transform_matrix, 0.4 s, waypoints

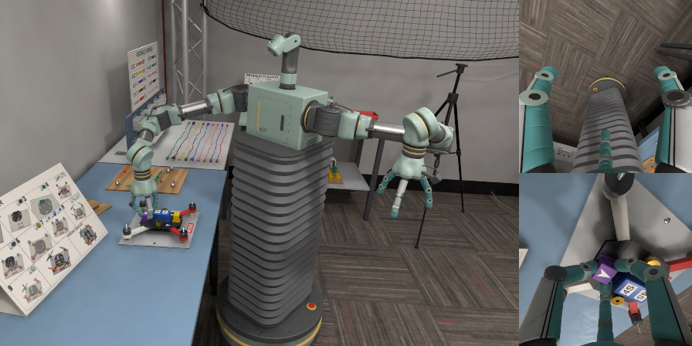R 547 -217 61, -2 5 -100, -66 75 5, 29, tips 0 -20 145, 21 11 145, -21 12 146. L 204 579 304, 0 0 -100, 99 15 0, 142, tips 0 82 147, 71 -41 147, -71 -41 147. Base. Camera 1245 872 810, -71 -57 -41, -65 76 6
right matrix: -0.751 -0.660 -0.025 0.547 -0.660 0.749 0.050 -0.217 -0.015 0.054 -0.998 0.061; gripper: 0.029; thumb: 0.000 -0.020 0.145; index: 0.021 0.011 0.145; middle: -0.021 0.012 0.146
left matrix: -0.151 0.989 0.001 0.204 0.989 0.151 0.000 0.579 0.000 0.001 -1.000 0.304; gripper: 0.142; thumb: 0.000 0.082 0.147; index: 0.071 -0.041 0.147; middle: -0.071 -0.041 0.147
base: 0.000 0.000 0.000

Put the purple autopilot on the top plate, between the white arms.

right matrix: -0.750 -0.662 -0.020 0.547 -0.662 0.748 0.047 -0.216 -0.016 0.049 -0.999 0.061; gripper: 0.036; thumb: 0.000 -0.024 0.146; index: 0.024 0.014 0.146; middle: -0.024 0.014 0.147
left matrix: -0.145 0.989 0.003 0.204 0.989 0.145 0.000 0.579 0.000 0.003 -1.000 0.304
base: 0.000 0.000 -0.001
